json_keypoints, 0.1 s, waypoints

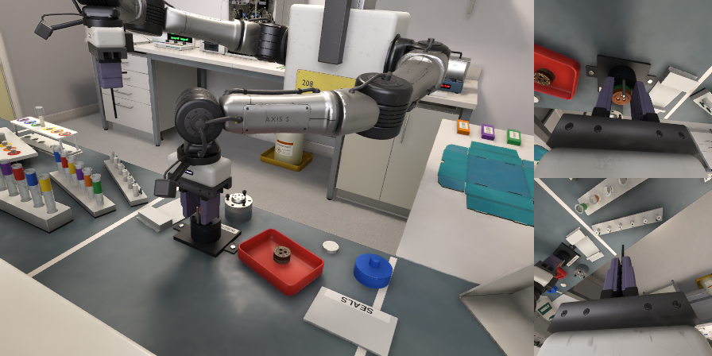R 602 -270 239, 0 0 -100, -44 -90 0, 3. L 664 10 70, 0 0 -100, 3 -100 0, 29. Base. Camera 1070 363 414, -78 -43 -46, -51 86 6
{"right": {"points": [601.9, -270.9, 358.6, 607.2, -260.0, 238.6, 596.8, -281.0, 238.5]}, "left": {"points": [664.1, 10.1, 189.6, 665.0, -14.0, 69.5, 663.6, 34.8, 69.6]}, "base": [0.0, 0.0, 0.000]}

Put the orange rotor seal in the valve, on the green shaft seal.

{"right": {"points": [602.7, -270.1, 358.8, 607.3, -260.8, 238.8, 598.4, -278.7, 238.8]}, "left": {"points": [664.0, 10.0, 190.5, 665.3, -19.5, 70.4, 663.3, 40.3, 70.6]}, "base": [-0.2, -0.5, 0.000]}
